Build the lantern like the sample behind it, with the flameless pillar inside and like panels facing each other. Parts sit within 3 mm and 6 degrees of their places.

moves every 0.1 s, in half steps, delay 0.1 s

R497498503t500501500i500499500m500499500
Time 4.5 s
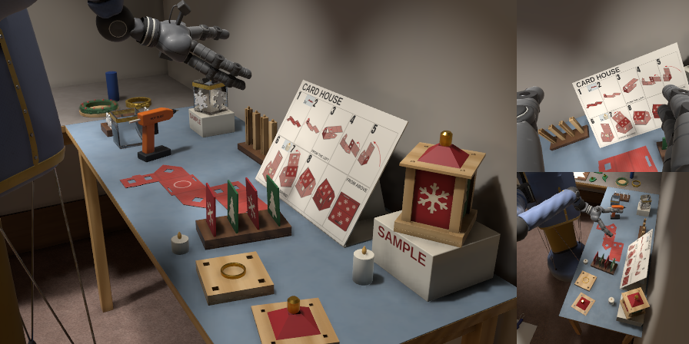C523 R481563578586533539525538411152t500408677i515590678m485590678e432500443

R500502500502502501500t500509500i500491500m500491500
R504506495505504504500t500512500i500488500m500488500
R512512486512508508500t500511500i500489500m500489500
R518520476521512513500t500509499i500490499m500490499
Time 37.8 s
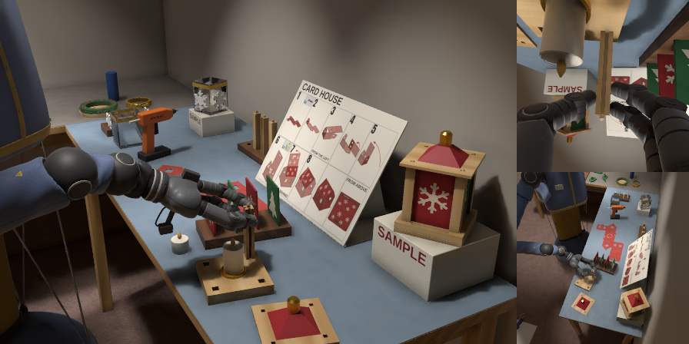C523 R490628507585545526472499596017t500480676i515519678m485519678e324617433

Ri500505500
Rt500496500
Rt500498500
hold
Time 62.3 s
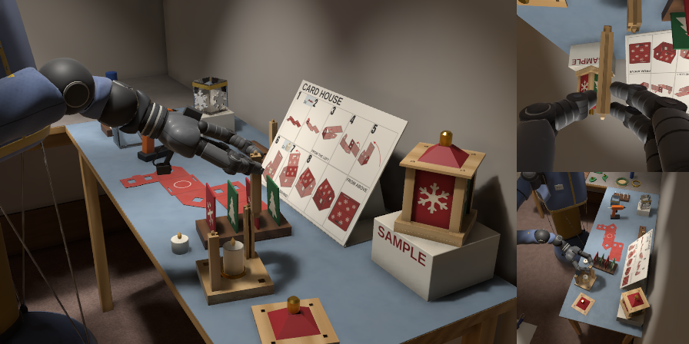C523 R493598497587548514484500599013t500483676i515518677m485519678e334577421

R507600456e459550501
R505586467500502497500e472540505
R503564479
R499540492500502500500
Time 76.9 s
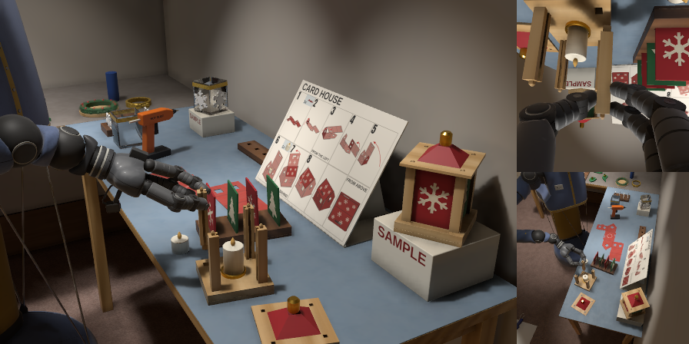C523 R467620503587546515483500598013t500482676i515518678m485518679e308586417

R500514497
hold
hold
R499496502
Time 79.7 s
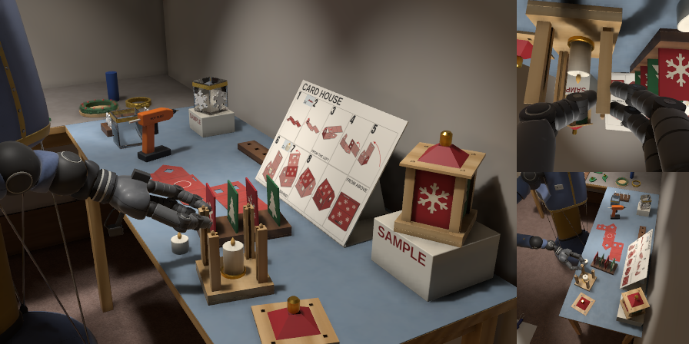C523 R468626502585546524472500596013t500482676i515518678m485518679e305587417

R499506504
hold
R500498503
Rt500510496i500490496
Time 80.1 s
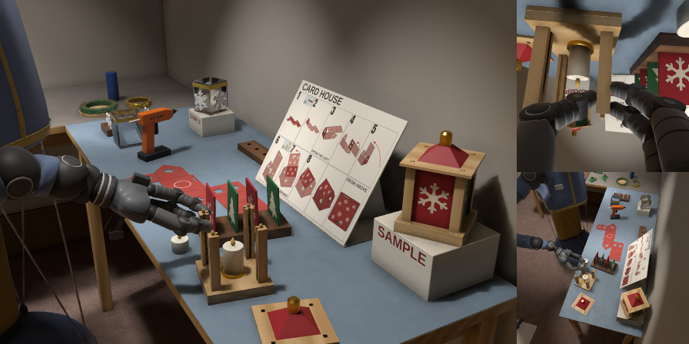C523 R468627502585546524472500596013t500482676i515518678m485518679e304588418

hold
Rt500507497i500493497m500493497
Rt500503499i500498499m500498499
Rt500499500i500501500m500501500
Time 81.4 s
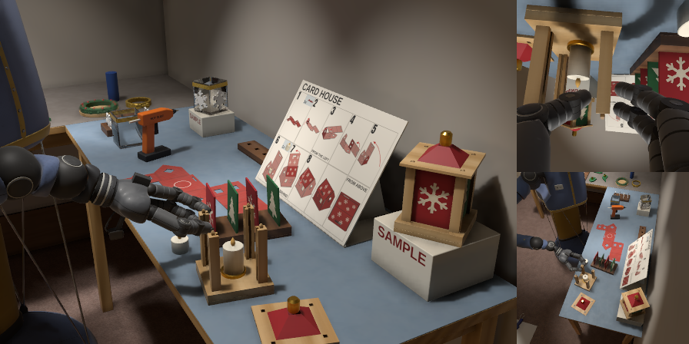C523 R468627502585546524472500596030t500473677i515525678m485526679e304588418

R496486502
R493474502500502500500
R493462505500504503500
R498458514499512507500
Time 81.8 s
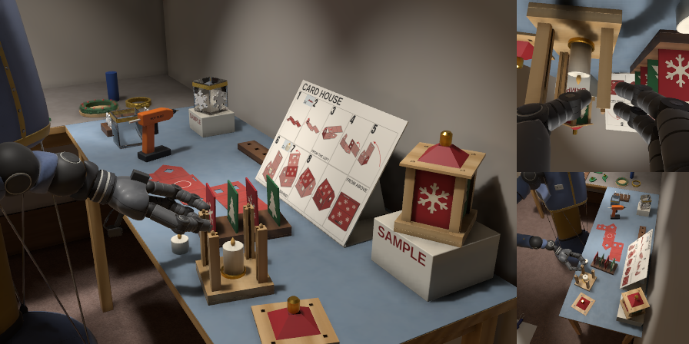C523 R467625502585546524473500596030t500473677i515525678m485526679e304586417

R509462526499520510500
R520476538501530514500e601486512
R529484546500536518500
R531490546500536518500
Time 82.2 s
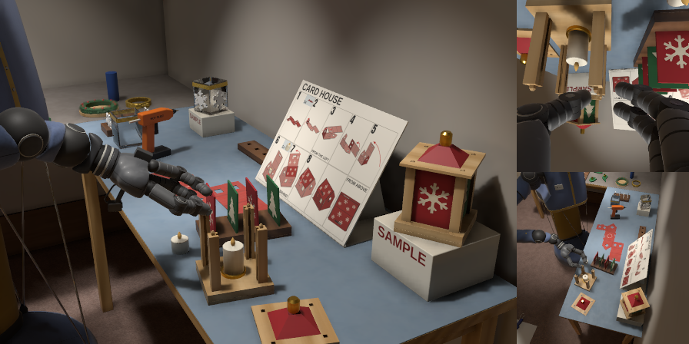C523 R468618506585552513486498599030t500473677i515525678m485526679e317584418

R530492545501534517500
R527496542501534517500
R525494538500530516500e653446559
R522494530499524513500e621436553
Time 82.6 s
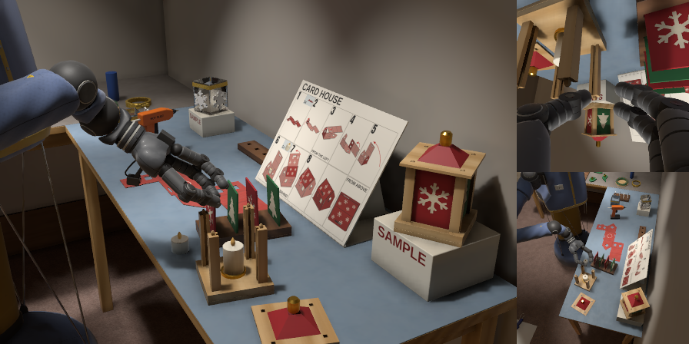C523 R475618514579561494511496599030t500473677i515525678m485526679e349578427

R517494523499522510500e596432542
R514496523501520508500e584430541
R514496526502518510500e577410546
R516496524502518510500e574384546
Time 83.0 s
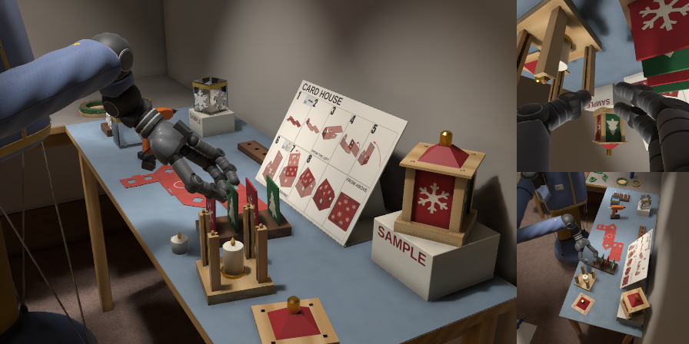C523 R479617520572567482528495596030t500473677i515525678m485526679e375559439

R519494524502522510500e573366556
R520494528504526511500e576364572
R522490533505526512500e574374583
R521502534507528514500e565404584
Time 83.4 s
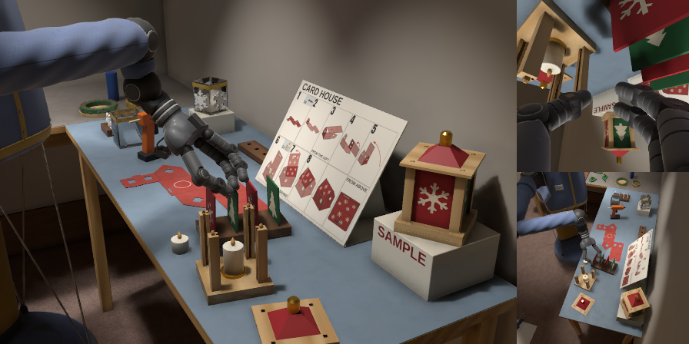C523 R483617525566571475541495591030t500473677i515525678m485526679e388537449

R531496538508534515500e569404603
R537494546510540516500e572410619
R542494555512544516500e568422626
R542494558515548516500e559434626
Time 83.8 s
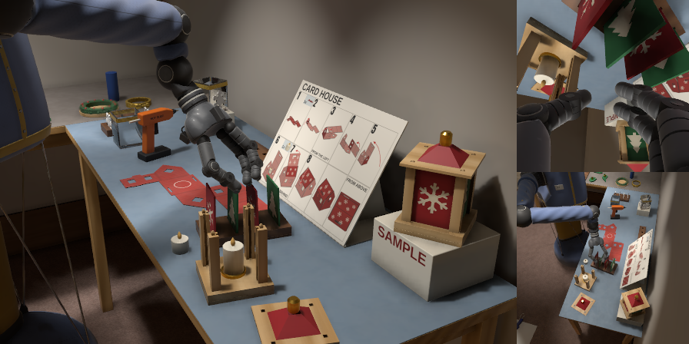C523 R490618533548580464565495576030t500473677i515525678m485526679e406511479

R543494557517548514500e551448621
R542496555519548511500e542460613
R539496553518544510500e532466603
R534496546516538509500e524472591
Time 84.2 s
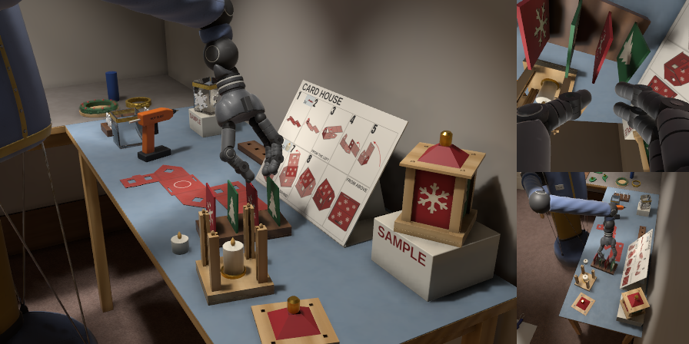C523 R498618544528588461586495551030t500473677i515525678m485526679e414503498

R525496535513528506500e517482565
R516496522509518502500e511492542
R506496511504508501500e507500519
hold
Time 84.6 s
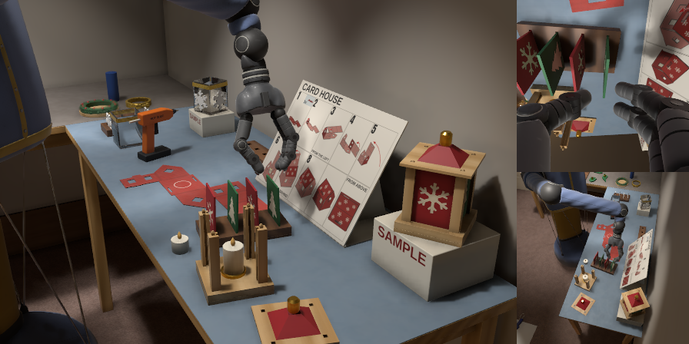C523 R503618551515592465595496530030t500473677i515525678m485526679e417497514

R499498502
hold
hold
hold
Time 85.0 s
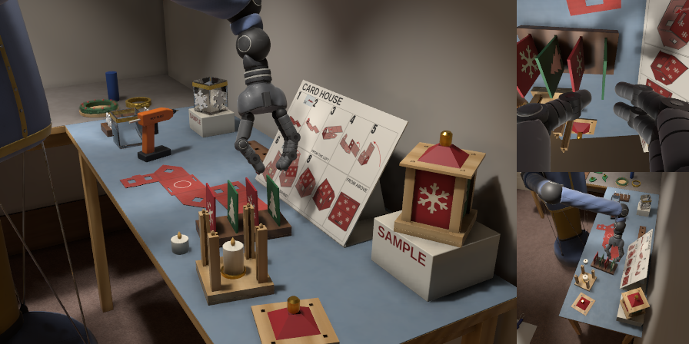C523 R504618551514593465596496529030t500473677i515525678m485526679e417497514

R499498502
hold
R500498500
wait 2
R497498503
R497500503t500505500i500495500m500494499
R499508504e504502511
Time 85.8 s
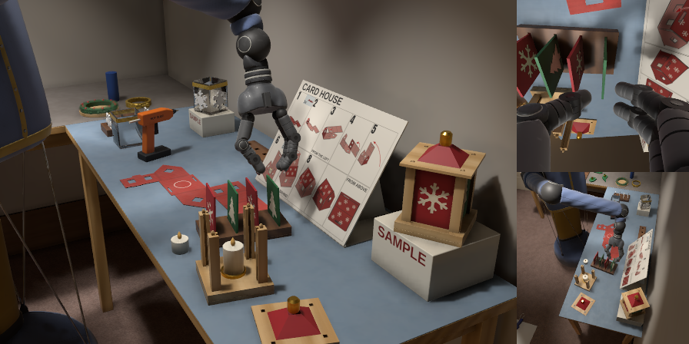C523 R504618551514593465596496529030t500473677i515525678m485526679e417497514

R502516504t500505500m500494500e504496520
R502526504t500505500i500495500m500495500e506500521
R502532504t500502499i500499500m500499500e508512512
R500534503500498500500t500502500i500499500m500498500
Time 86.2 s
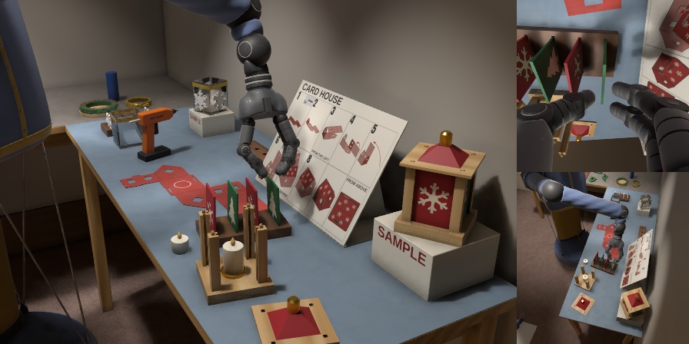C523 R504623551514593465596497529017t500480677i515519678m485519678e418497518

R500528500t500502499i500499499m500498499
R498520499t500506498i500496498m500495498
R500512500t500501500i500499500m500499500
R499502502t500503499i500498500m500497499
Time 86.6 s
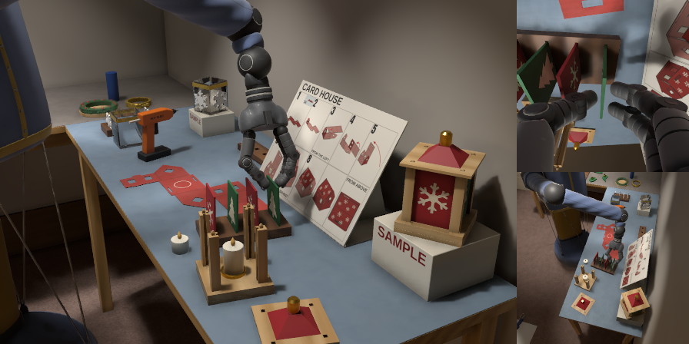C523 R504629551514593466595497530013t500482676i515518677m485517677e419500517

Rt500505498i500496499m500496499
Rt500499501i500501501m500501501
Rt500497502i500501501
Rt500500502i500498501m500498501
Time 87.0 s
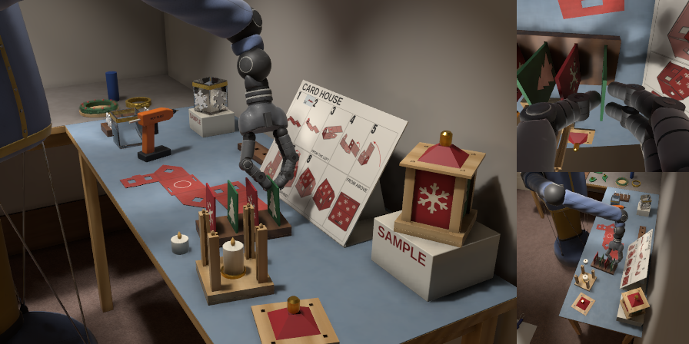C523 R504629551514593466595496530008t500485675i515516677m485515677e419500517

Rt500503501
Rt500505500i500495500m500495500
Rt500505500i500496500m500495500
Rt500505500i500496500m500496500
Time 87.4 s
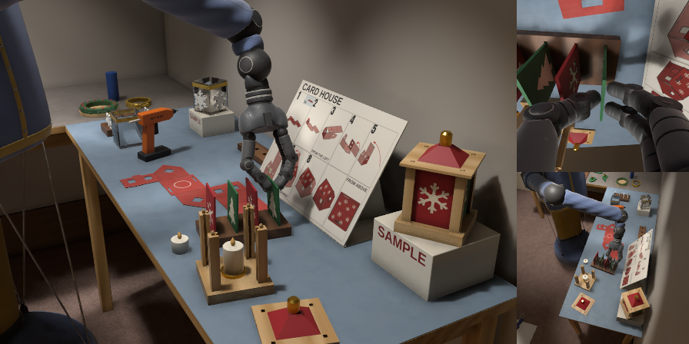C523 R504629551514593466595496530004t500486677i515514678m485513678e419500517

Rt500500499i500495500m500500499
Rt500502499i500499500m500498499
Rt500507497i500496498m500494498
Rt500512495i500494497m500492497
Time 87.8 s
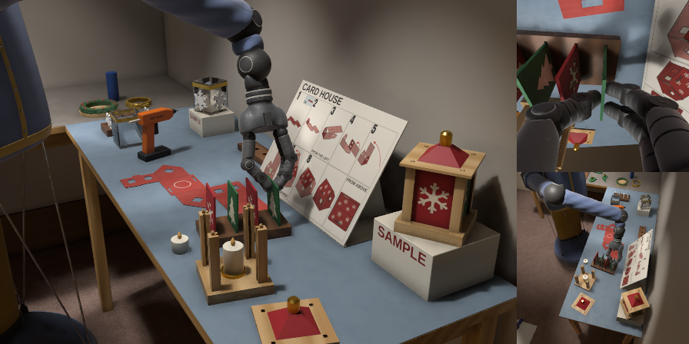C523 R504629551514593466595496530001t500487677i515511678m485511678e419500517

Rt500512494i500492496m500491496
Rt500512495
R499492502
R499484502m500491497
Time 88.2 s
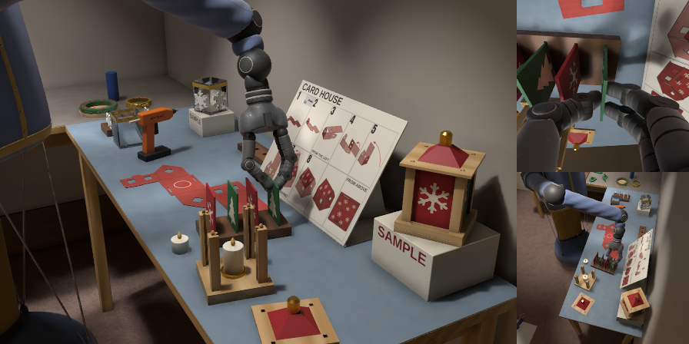C523 R504629551514593466595496530000t500489676i515511678m485511678e419500517

R497470500i500492497
R497454497
R497434492e483460498
R495416485e471430512
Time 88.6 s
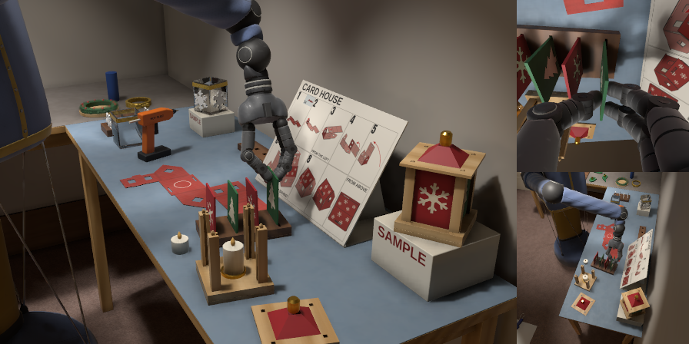C523 R504622550514593466595496530000t500489676i515511678m485511678e418497516

R493398478e462418510
R491392474e460430497
R492388469e460440488
R493392462e459446486
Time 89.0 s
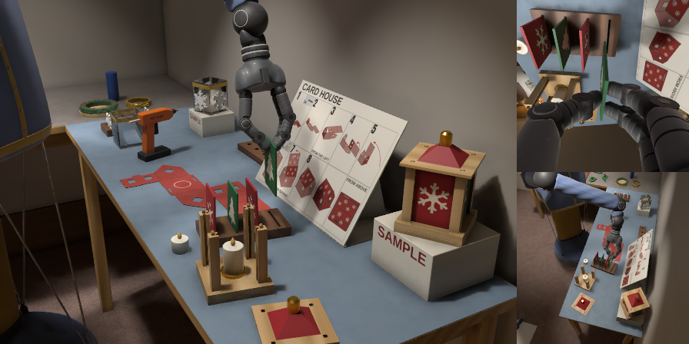C523 R503598544515593466595496530000t500489676i515511678m485511678e407477515

R491402455e454434497
R488422441e454440495
R484444425e460462470
R481470409e465486446
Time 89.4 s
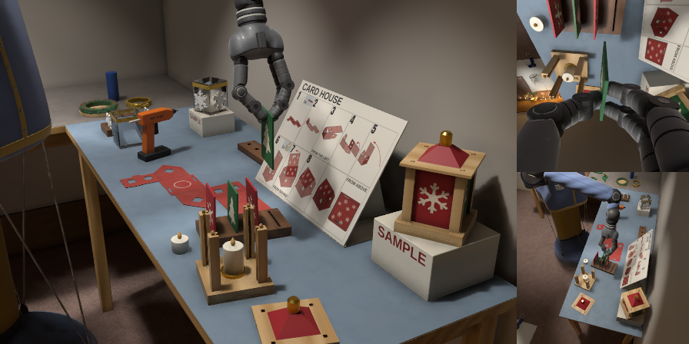C523 R501582533515593466595496530000t500489676i515511678m485511678e399466514

R480496398500502500500e470500434
R480516398e478520422
R481532403
R480542419
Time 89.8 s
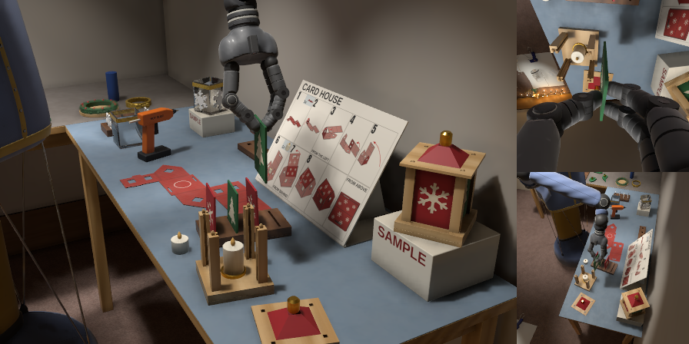C523 R496584509514593466595496530000t500489676i515511678m485511678e391466495

R486544440
R492538464
R495528485
R497514495
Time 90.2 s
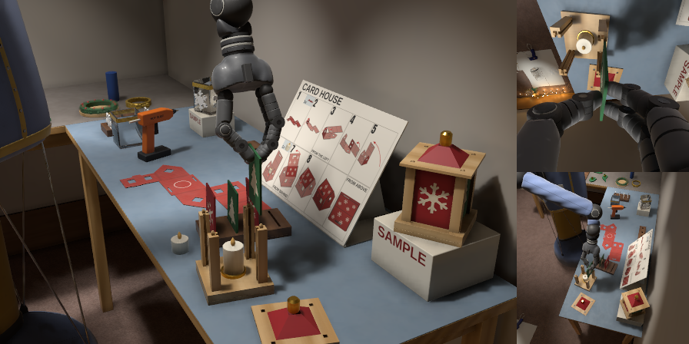C523 R495592499514593466595496530000t500489676i515511678m485511678e390470488

hold
hold
hold
R499498504
R499502504498498499500
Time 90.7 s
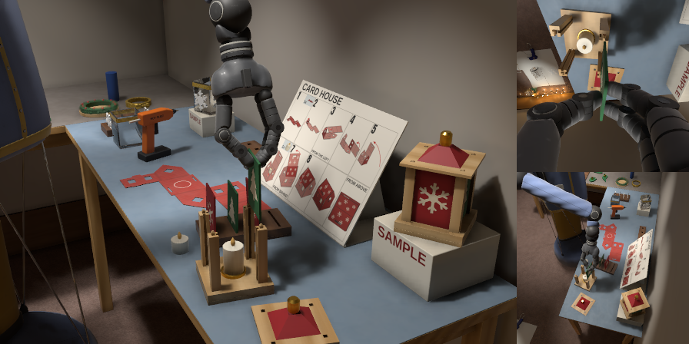C523 R494594499514593466595496530000t500489676i515511678m485511678e390472487

R498506506
R496508505497498500500
R497508503
R499508504
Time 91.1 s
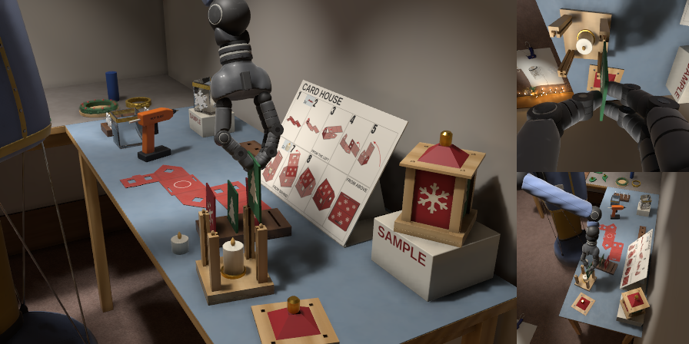C523 R494595499515592465595496531000t500489676i515511678m485511678e390472487

R499508504
R499506504e506506502
R499504502
hold
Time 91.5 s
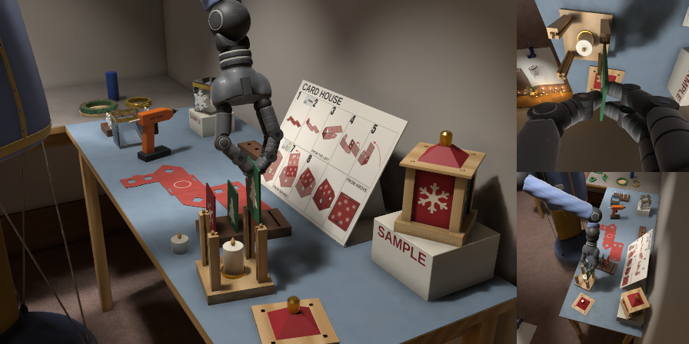C523 R494598499515592464595496531000t500489676i515511678m485511678e391473488

hold
hold
R499508504
R499520504
R500538503t500510495i500491496
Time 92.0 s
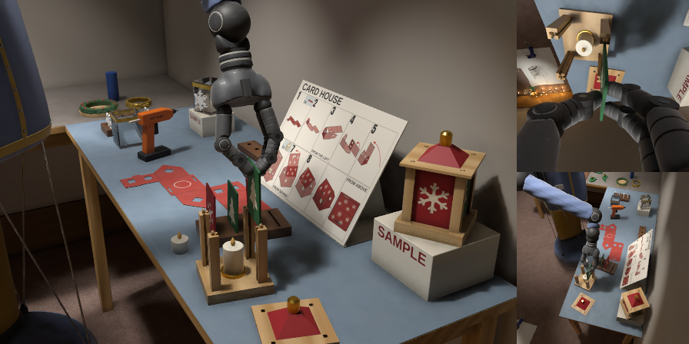C523 R494599499515592464595496531000t500489676i515511678m485511678e392473488

R499550502
R497562503e524538494
R497564503e524542494
R499564504e524564476
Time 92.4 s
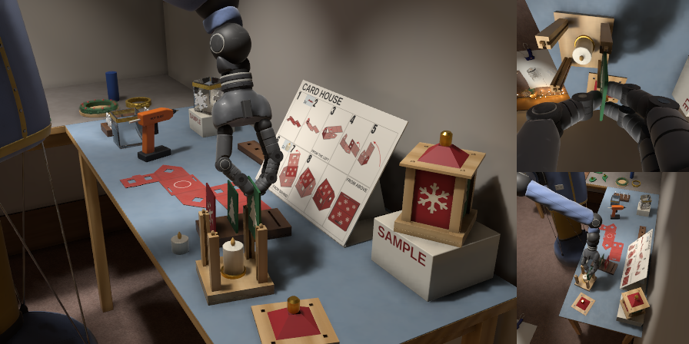C523 R494610499515592465595497531000t500489676i515511678m485510678e395479486

R497562503e522570469
R499548502
R499532502
R497516503498500499500
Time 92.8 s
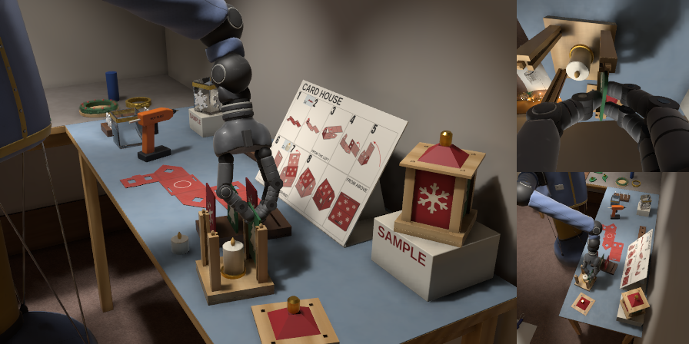C523 R494623499515592465595497531000t500489676i515511678m485510678e399490482

R497506503
R499500502
hold
R499498502
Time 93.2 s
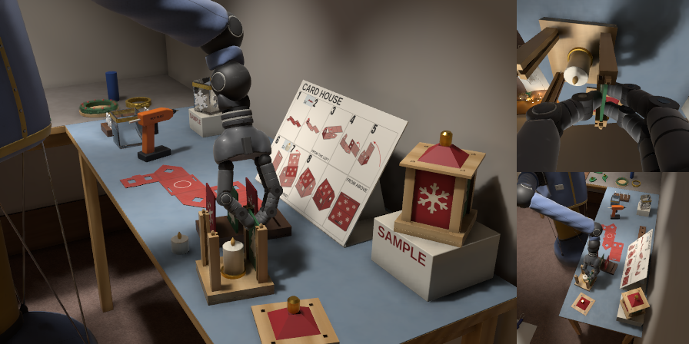C523 R494625499515592464595496531000t500489676i515511678m485510678e400492482

hold
Rt500508497i500493497m500493497
Rt500503499i500498499m500498499
Rt500499500i500501500m500501500
Rt500498500i500502500m500502500
Rt500497500i500503500m500503500
Rt500496500i500504500m500504500
Rt500495500i500504500m500504500
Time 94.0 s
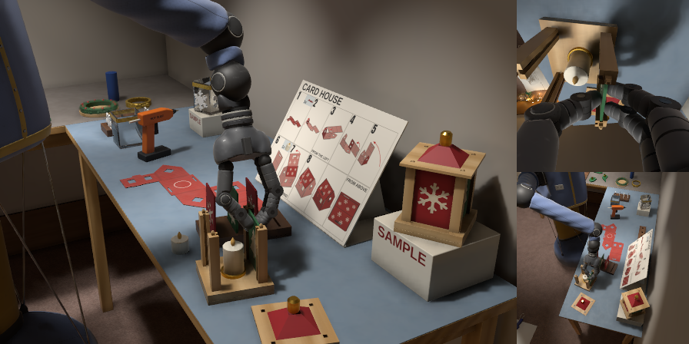C523 R494625499515592464595496531003t500487677i515513678m485513678e400492482

hold
Rm500502500
hold
hold
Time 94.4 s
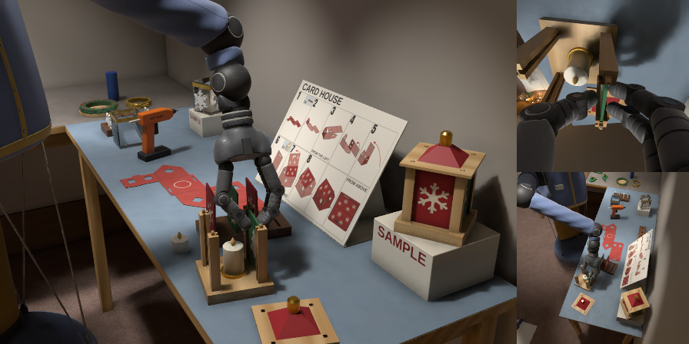C523 R494626499515592464595496531012t500482677i515517678m485516678e400492482

R500492503
R499484504
R499470507
R497456513
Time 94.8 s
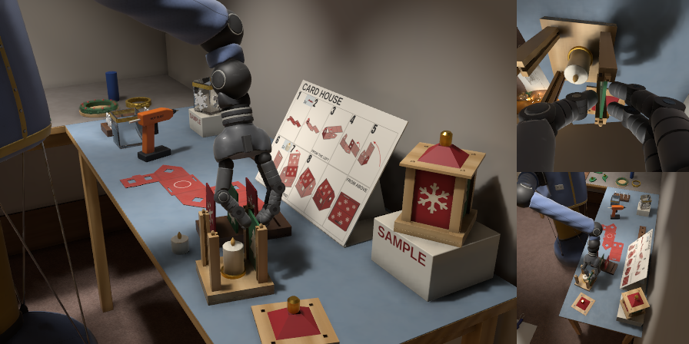C523 R494623499515592464595496531012t500482677i515517678m485517678e399490482

R496442529
R498436548e499468528
R498442572e509468545
R498452594e518478553
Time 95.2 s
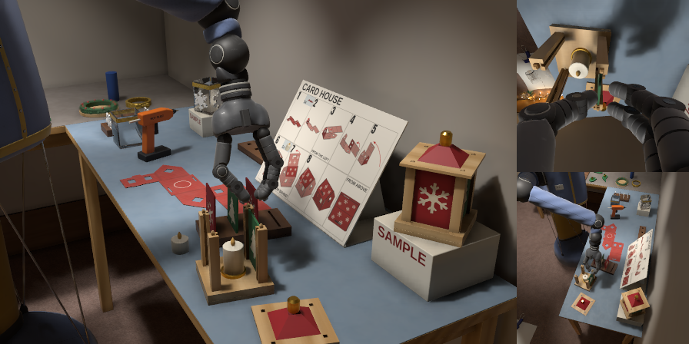C523 R494612506516592464595496531012t500482677i515517678m485517678e398485485

R497470606502502501500e526490558
R496490611e534500562
R497510612e539512561
R496528605e542524558
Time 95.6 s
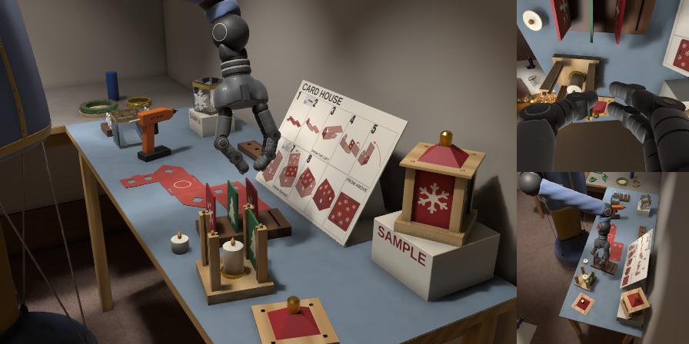C523 R493608532515592465595496530012t500482677i515517678m485517678e404481501

R497542588502500501500e539532550
R498546570
R498536548
R498524530
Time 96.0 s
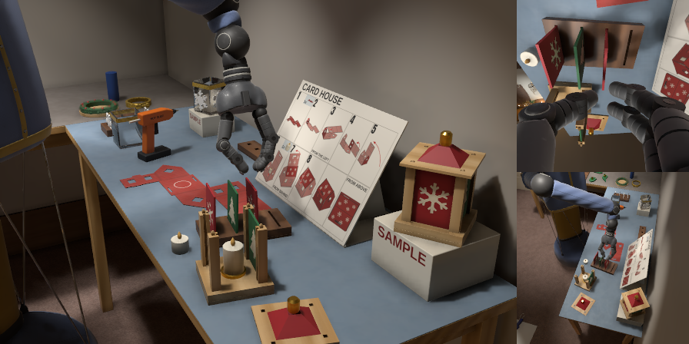C523 R493616546514593465595497530012t500482677i515517678m485517678e410486509

R498512517
hold
hold
hold
R499504502
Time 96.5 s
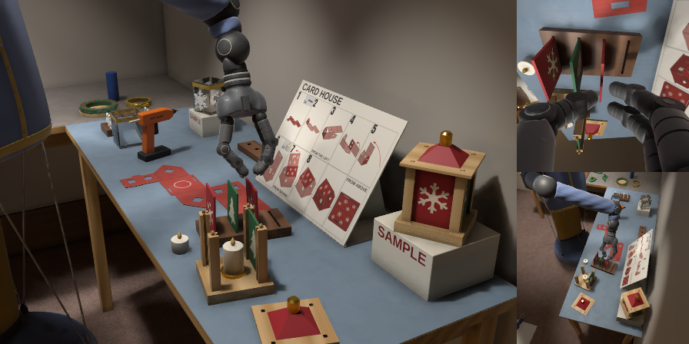C523 R492619548514593465595496530012t500482677i515517678m485517678e412489511

R499512502
R500522500
R500530500
R498532499e511522499
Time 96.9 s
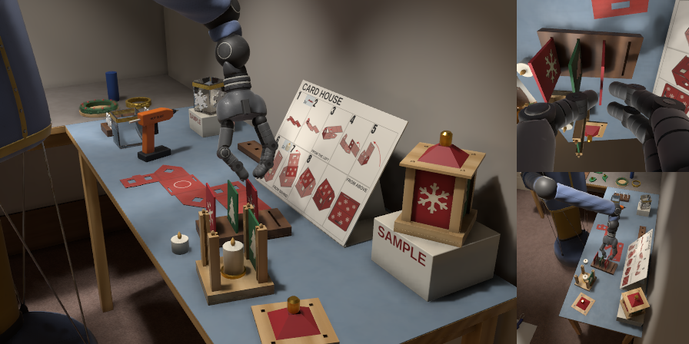C523 R493623548514593465595497530012t500482677i515517678m485517678e414492510

R498528499e510520501
R499518502e507516501
R500512503
R500504503
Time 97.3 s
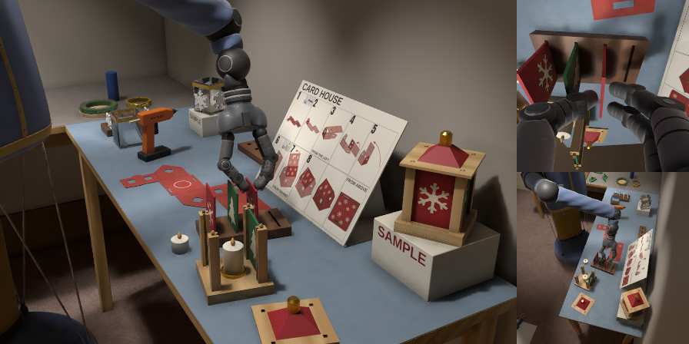C523 R493628548514593465595497530012t500482677i515517678m485517678e415494511

hold
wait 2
Rt500505500i500496500m500495500
hold
Rt500505500i500496500m500495500
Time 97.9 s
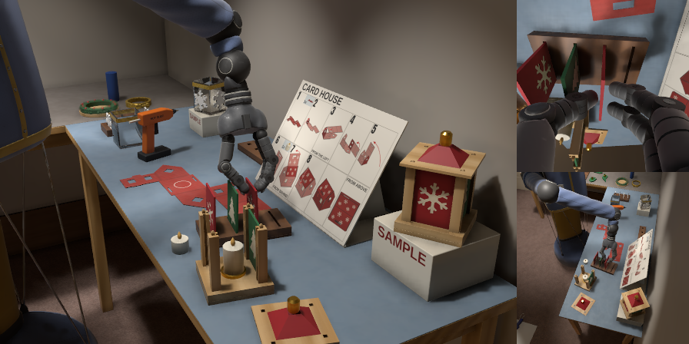C523 R493629548514593465595496530011t500483677i515517678m485516678e415495511

Rt500505500i500495500m500495500
Rt500505500m500495500
Rt500501500i500495500m500499500
Rt500503498i500499499m500497498
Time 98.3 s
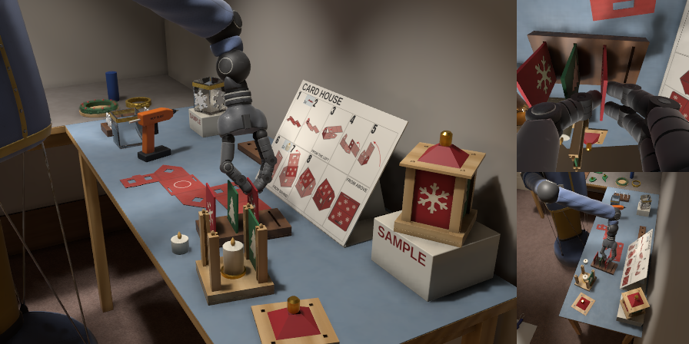C523 R493629548514593465595496530001t500488677i515512678m485511679e415494511

Rt500507497i500496498m500494497
Rt500512494i500493496m500491496
Rm500491496
R497496503t500511495i500492497m500490496
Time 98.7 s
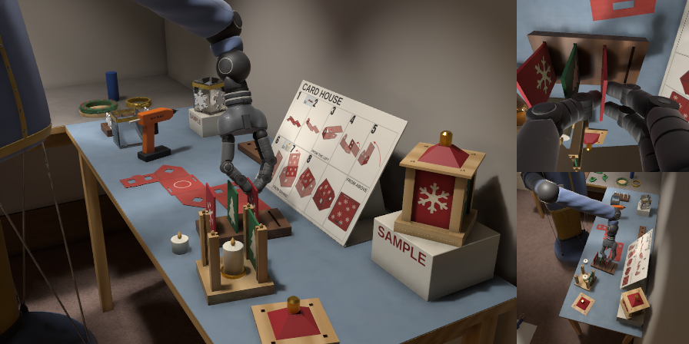C523 R493629548514593465595496530000t500489676i515511678m485511678e415495511

R497492503
R499480502
R497466500500498500500
R495446496500494500500
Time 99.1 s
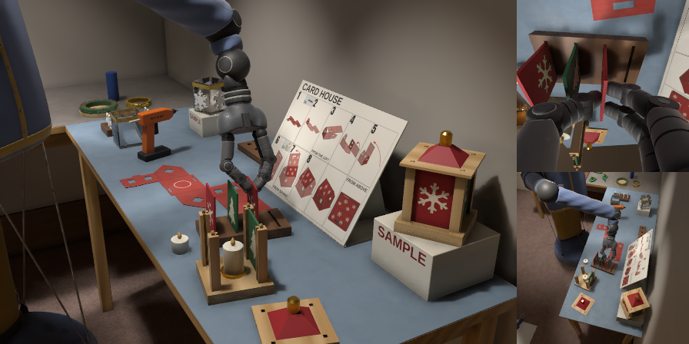C523 R493627548515593465595496530000t500489676i515511678m485510678e414492510

R494424489500488500500e469452481
R492404482500480500500e456436475
R490390478500474500500e444428467
R490384475500472500500e438430462
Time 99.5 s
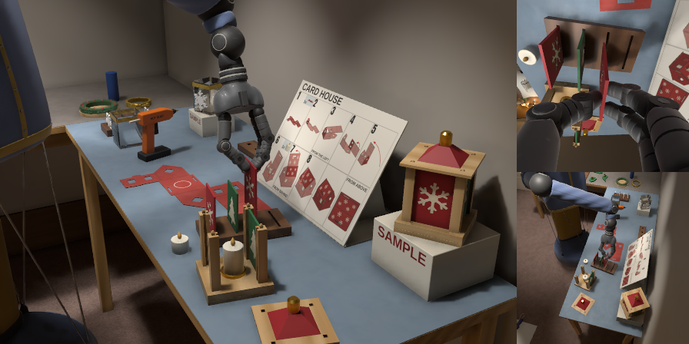C523 R492613545518593467592496539000t500489676i515511678m485510678e408483506

R490380472500470500500e433434458
R488392471500466500500e432442453
R489410467499462502500
R486434461499458502500
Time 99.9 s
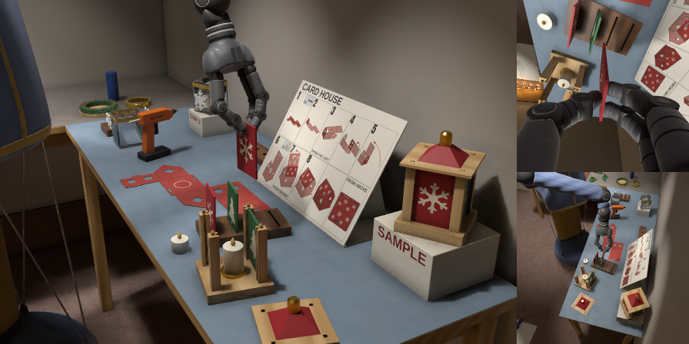C523 R489587538527592473578496562000t500489676i515511678m485510678e389465494

R484460454500452500500
R483480450500448500500e433498415
R482490447500446500500e435506416
R483494450498446499500e435514416
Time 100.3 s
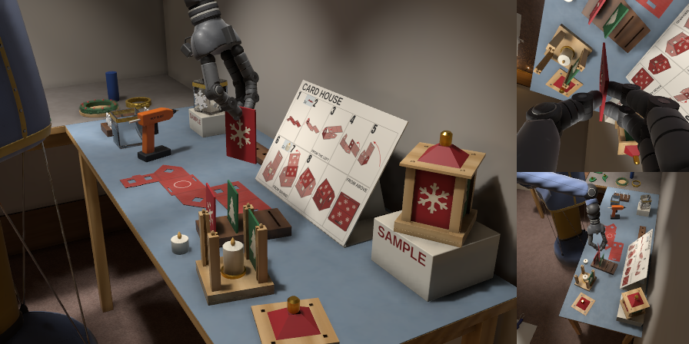C523 R487579529534592482556496583000t500489676i515511678m485510678e378463482

R483500450500446500500e438522416
R484506451500446500500e441528419
R484514451500446500500e445534423
R484526451500446500500e451540431
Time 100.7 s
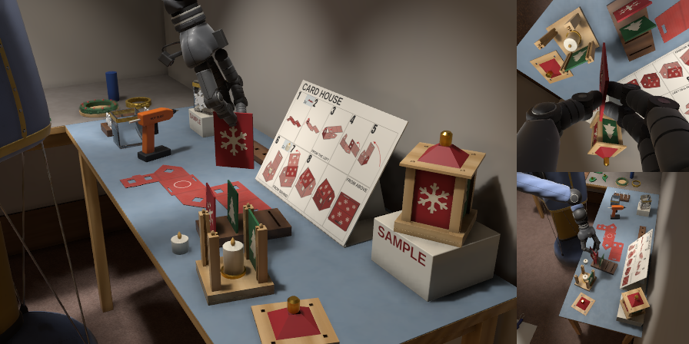C523 R484580518539592496518497598000t500489676i515511678m485510678e364466465

R486536453500448500500e460550433
R487540460500456500500e473568431
R489538470500466500500e485566441
R493530483500478500500
